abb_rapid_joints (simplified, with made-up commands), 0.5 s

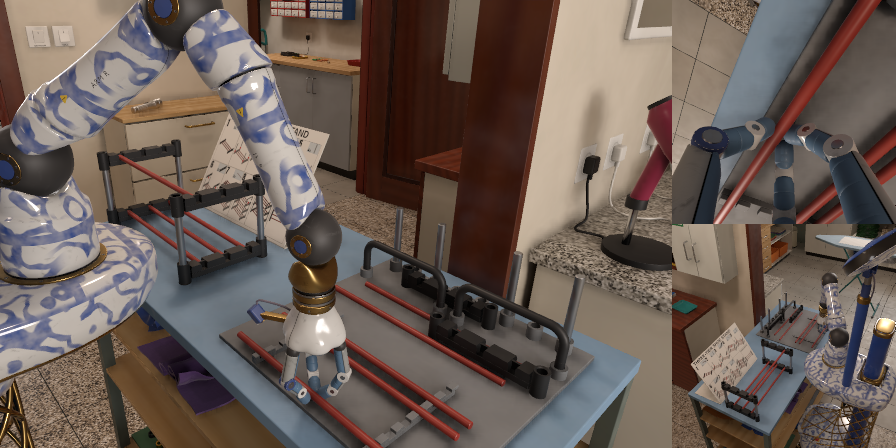R joints 52 45 -8 108 12 27 -69, 292 -379 829, 0 -1 -100, 100 1 0, 9, tips 0 -18 146, 5 6 146, -11 7 144. Torso joints 580. Base. Camera -102 -852 1366, 62 68 -40, 74 -67 2
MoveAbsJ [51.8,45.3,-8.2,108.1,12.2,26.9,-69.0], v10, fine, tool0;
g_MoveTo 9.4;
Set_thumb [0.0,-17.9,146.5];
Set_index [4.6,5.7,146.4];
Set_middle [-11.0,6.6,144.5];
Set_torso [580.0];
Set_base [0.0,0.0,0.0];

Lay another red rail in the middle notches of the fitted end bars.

MoveAbsJ [51.3,42.3,-8.9,108.7,11.6,29.3,-68.6], v50, fine, tool0;
g_MoveTo 0.0;
Set_thumb [0.0,-2.7,138.8];
Set_index [-11.4,-6.3,133.4];
Set_middle [3.5,-1.6,134.9];
Set_base [0.0,0.1,0.0];
